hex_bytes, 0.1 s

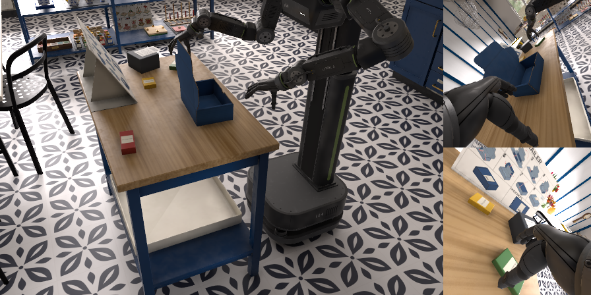R -193 782 1840, -10 99 7, -100 -10 -1, 75, tips 13 -4 105, 18 83 105, 4 83 105, -11 84 102, -23 82 89. L 147 734 1300, -21 97 10, 84 23 -50, 81, tips 13 10 103, 18 -89 104, 3 -89 105, -11 -90 102, -24 -88 86. Base. Camera 1651, 0 59 81, 100 0 0

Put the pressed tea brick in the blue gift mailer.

77D84682C8498228C5123800800800800800800800800800800800800800800800800800800800800800000800800800800800800800800800800800800800800800800800800
